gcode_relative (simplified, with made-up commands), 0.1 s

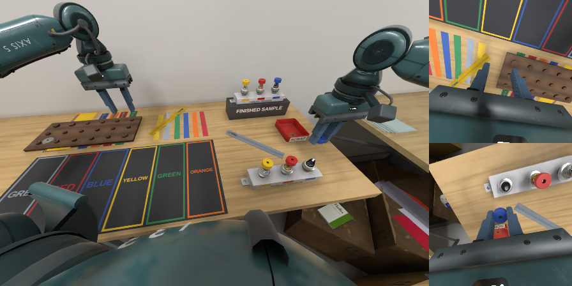R 458 -183 116, -1 -1 -100, -40 92 0, 24. L 417 404 142, 1 -1 -100, -42 91 -1, 43. Base. Head 15 45. Camera 108 21 384, 68 18 -71, 26 -97 0

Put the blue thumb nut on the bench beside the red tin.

T1 G91 G1 X15.0 Y-1.6 Z-4.8 A0.0 B0.0 C0.0 S0.3
